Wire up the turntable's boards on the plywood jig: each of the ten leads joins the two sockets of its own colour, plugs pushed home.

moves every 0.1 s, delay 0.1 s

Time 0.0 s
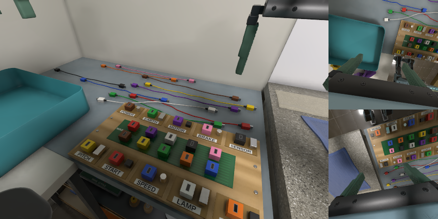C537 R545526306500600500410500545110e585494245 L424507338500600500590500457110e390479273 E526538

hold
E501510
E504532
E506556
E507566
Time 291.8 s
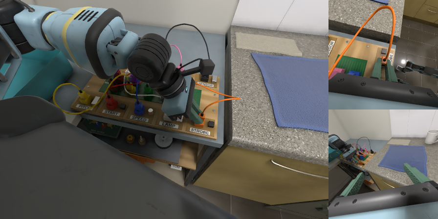C554 R609540257466541585593500537110e609525137 L523589307558580487479499402011e417537332 E528555

L500512500
L500513500500500503500
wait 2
L500509500500500501500
L500504500499500499500
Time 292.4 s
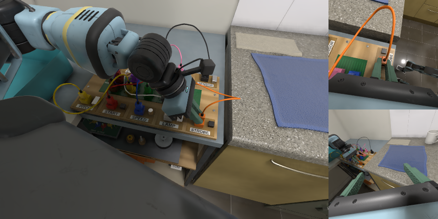C554 R609540257466541585593500537110e609525137 L522589307558581487479499402011e417537332 E528555

L500502500
L500500500500500500510
hold
hold
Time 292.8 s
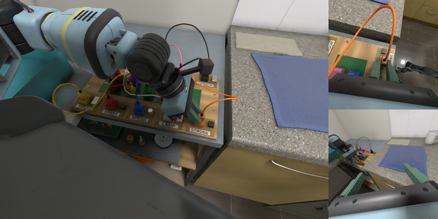C554 R609540257466541585593500537110e609525137 L522589307558580486479498402021e416537332 E528555

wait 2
L500499500
L500497500
L500496500
L500497500
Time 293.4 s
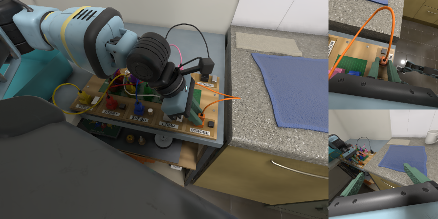C554 R609540257466541585593500537110e609525137 L522588307558580486479499402021e416537332 E528555

L500498500
hold
hold
L500500500500500499478
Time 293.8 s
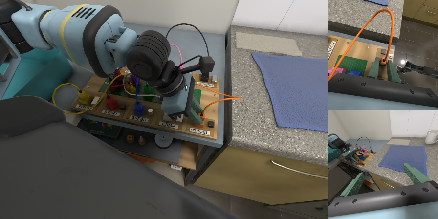C554 R609540257466541585593500537110e609525137 L522588307558580486479499402021e416536332 E528555

hold
L500500500500500500500
hold
hold
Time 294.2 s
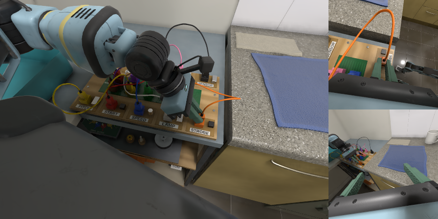C554 R609540257466541585593500537110e609525137 L522588307559580486479499402011e416537332 E528555

hold
L500502500
L500504500500500501500
L500507500
L500510500501500502500
L500512500
L500511500500500503500
L500512500
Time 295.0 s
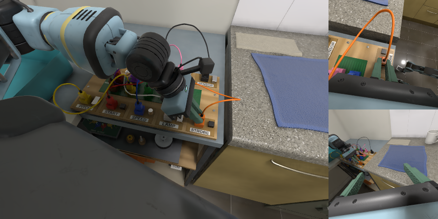C554 R609540257466541585593500537110e609525137 L523588307559580487479500402011e416537332 E528555

hold
hold
L500508500500500502500e502499501
L500504500500500500500e500498500
L500502500
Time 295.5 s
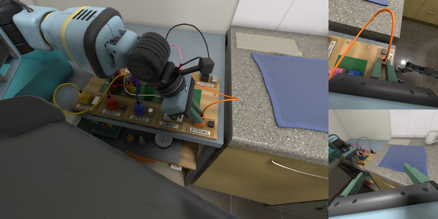C554 R609540257466541585593500537110e609525137 L522588307559580487479499402011e416537332 E528555

L500501500500500501517
hold
hold
hold
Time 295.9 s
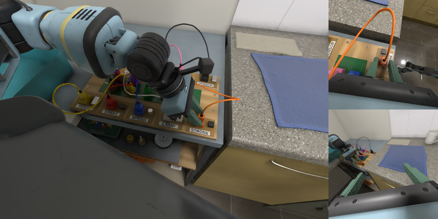C554 R609540257466541585593500537110e609525137 L522588307559580486479499402028e416536332 E528555

L500498500
L499490501500500503500
L497478502502500508500
L492462505505500517500
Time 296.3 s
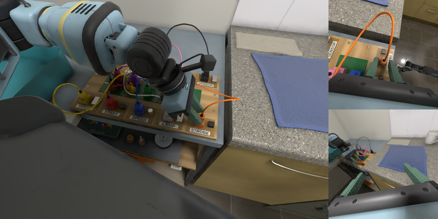C554 R609540257466541585593500537110e609525137 L522584307554583487479499402028e418532332 E528555

L486448507506499526500
L476442507508499532500e533440492
L468441508508499532521e527443487
L460442509506500526500e508455485
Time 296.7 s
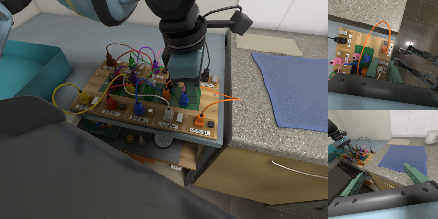C554 R609540258466541585593500537110e609525137 L512560311516599497479500402038e429510329 E528555

L455446509504500517500
L451452510502500509500
L450456510
L449460511500499501500
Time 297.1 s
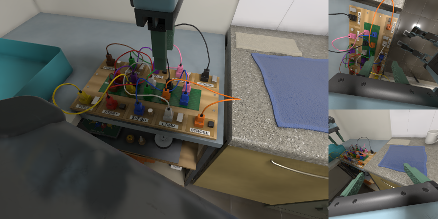C554 R609540257466541585593500537110e609525137 L493539314500600500478500402049e419501324 E528555

L450466510e459498486
L461477507
L474488505
L488496503
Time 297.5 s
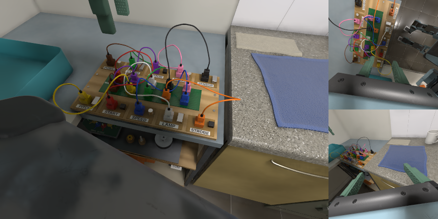C554 R609540257466541585593500537110e609525137 L476528317501600500479500402049e405502319 E528555

L496499502
hold
L500500500
hold
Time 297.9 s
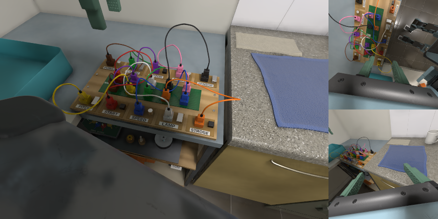C554 R609540257466541585593500537110e609525137 L475528318500600500479500402049e404502319 E528555

hold
hold
hold
hold
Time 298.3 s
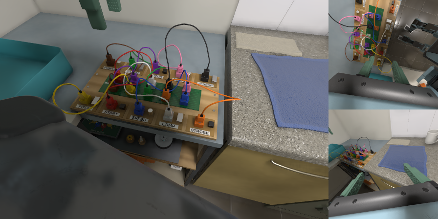C554 R609540257466541585593500537110e609525137 L475528317500600500479500402049e404502319 E528555

hold
hold
hold
hold
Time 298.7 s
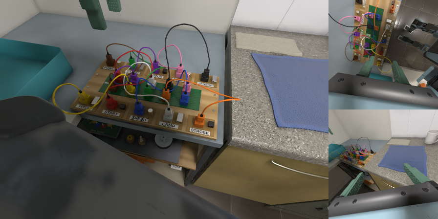C554 R609540257466541585593500537110e609525137 L475528317500600500479500402049e404502319 E528555

done
